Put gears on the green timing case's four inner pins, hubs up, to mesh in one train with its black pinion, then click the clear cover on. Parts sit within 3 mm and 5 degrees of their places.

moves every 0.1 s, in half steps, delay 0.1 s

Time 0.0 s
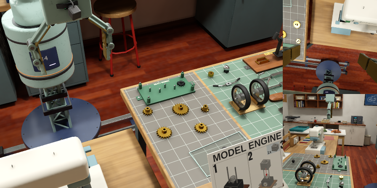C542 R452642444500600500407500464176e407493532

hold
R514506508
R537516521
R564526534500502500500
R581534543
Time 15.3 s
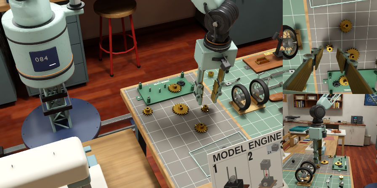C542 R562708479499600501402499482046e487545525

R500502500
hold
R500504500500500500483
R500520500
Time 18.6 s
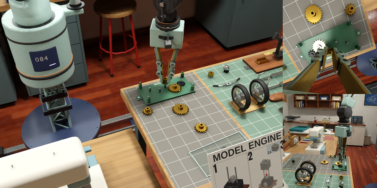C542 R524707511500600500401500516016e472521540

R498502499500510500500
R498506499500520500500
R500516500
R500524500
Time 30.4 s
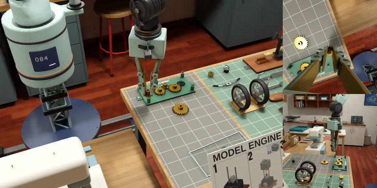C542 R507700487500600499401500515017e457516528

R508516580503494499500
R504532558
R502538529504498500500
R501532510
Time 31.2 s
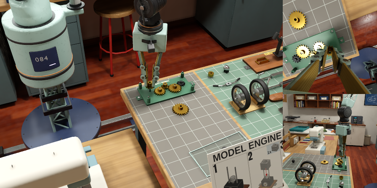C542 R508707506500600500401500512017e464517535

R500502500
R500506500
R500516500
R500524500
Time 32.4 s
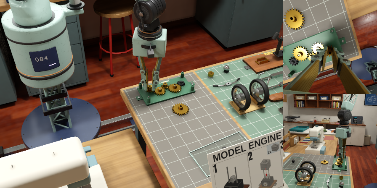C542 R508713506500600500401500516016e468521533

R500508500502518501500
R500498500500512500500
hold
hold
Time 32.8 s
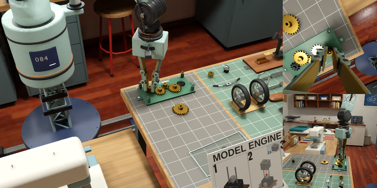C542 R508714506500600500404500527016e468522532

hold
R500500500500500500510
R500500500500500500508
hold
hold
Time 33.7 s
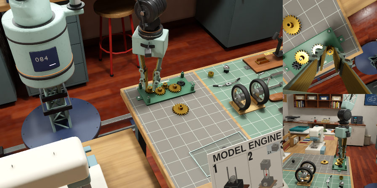C542 R508710505500600500404500527025e466519534

R566488416502498501500
R571498407502498501500
R573500408500496500500
R575502404498496499500
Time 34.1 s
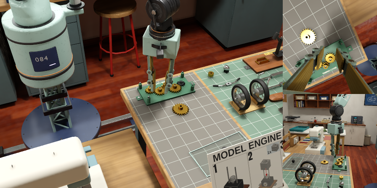C542 R520705491499600501403499525048e466522529

R574504406497496498500
R574502406
R574504406496496495500
R575504404
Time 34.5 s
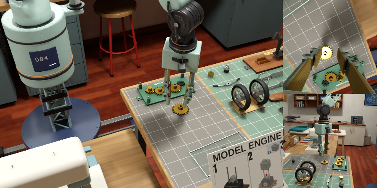C542 R535705472498600502403498523051e473534519

R575504404497496496500
R574504406497496498500
R575504404
R574504406496498495500
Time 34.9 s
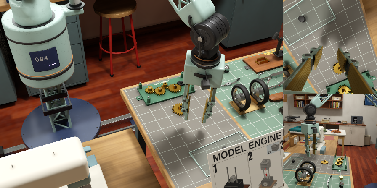C542 R550705452498600502402498520051e479548509

R574504406496496495500
R572504410496496495500
R561510424
R541520447496498495500
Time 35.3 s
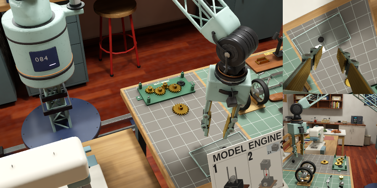C542 R565704433498600502402498517051e486568500

R523522472
R509514489
R502504497
R500500500497500498500
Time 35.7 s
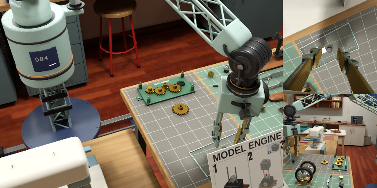C542 R570708425499600501401499516051e488578496

hold
hold
R501522503500498500483
R500544504500494500500
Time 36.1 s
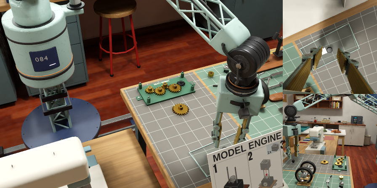C542 R570708425500600500401500516051e488577496

R500554504
R501542503
R502522501
hold
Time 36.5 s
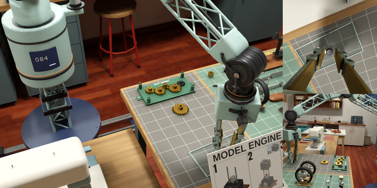C542 R570717426499600500401499514034e490581495

hold
R500500500500500500479
hold
hold
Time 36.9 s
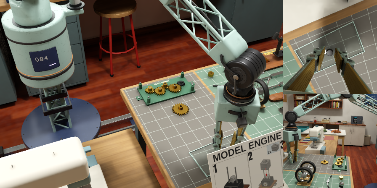C542 R570718426500600500401500514033e490582495

hold
hold
hold
R499494502
R497472505
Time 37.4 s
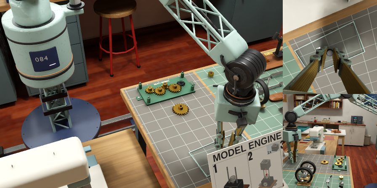C542 R570718426500600500401499514021e490582495

R493448512
R481430533
R469432556500502500500
R457450577
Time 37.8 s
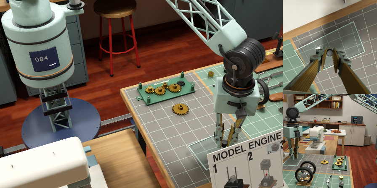C542 R569709429500600500401500514021e488573498

R452472590501502503500
R449494595504502505500
R446496596504502505500
R446498596505504503500
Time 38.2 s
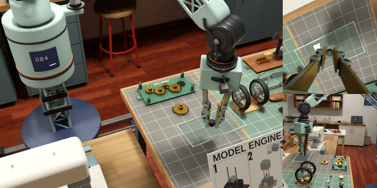C542 R559703447501600498401502516021e482551509

R446498596
R447500594504502505500
R446500596504502505500
R448500597
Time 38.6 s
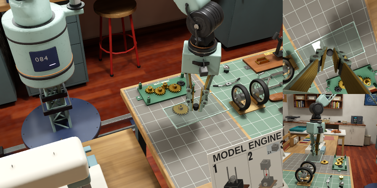C542 R548702467502600498402502517021e477537519

R449498595503502504500
R449498595503504504500
R447500594
R448502592505502503500
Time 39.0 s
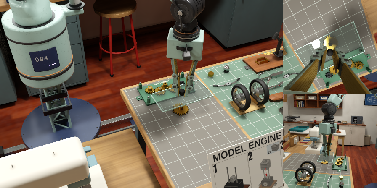C542 R536702489501600498402502520021e472525533

R453504588505502503500
R460510571
R471514551
R485512526
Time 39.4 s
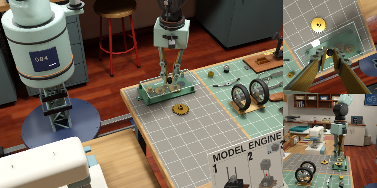C542 R527703505501600498402501521021e470520539

hold
hold
hold
R500500500
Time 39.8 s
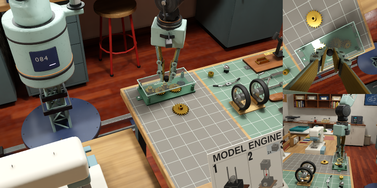C542 R525705508500600500402500521021e471520540

hold
R500502500
R500504500500502500500
R502510501
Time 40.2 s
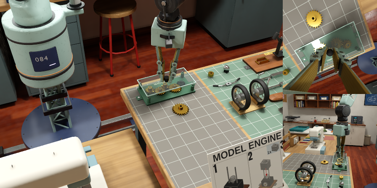C542 R525705508500600500402500521021e471520539

R500514500
R500520500
R500522500
R500522500
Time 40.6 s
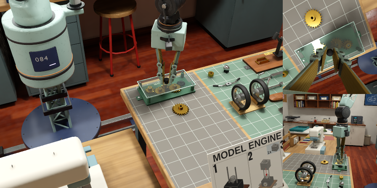C542 R525709508499600500402499522021e473523538

R500526500
R500530500
R500528500500500500500
hold
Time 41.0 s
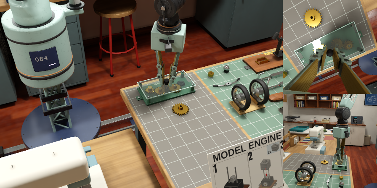C542 R525709508500600500402500522021e473523538

hold
R500516500
R500508500
R500500500
R500494500
hold
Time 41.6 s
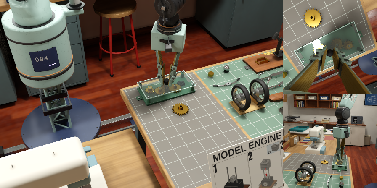C542 R525709508500600500402500522020e473523538

hold
R500494500500500500512
hold
hold
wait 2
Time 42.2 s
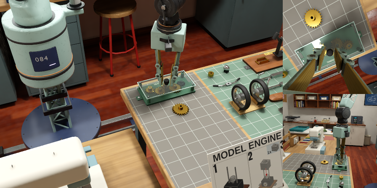C542 R525709508500600500402500522033e473523538

hold
R500486500500500500538
R500460500
R500430500
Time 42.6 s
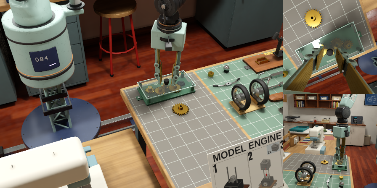C542 R525707508500600500402500522049e472522539

R500408500
R500408500
R500420500
R500446500
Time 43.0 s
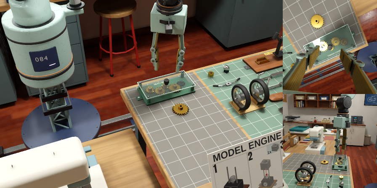C542 R525689509501600499402501522071e463512544

R500476500
hold
hold
hold
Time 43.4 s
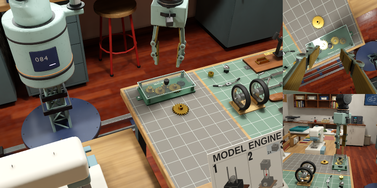C542 R525684508500600500402500522071e459509546

hold
hold
hold
hold
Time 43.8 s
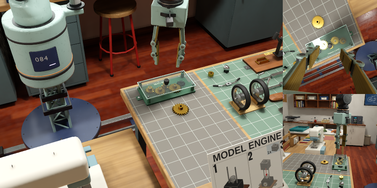C542 R525684508500600500402500522071e459509546

hold
hold
hold
hold
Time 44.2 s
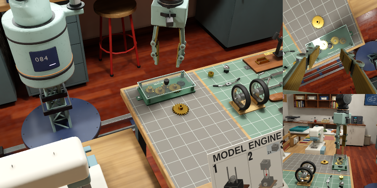C542 R525684508500600500402500522071e459509546

done
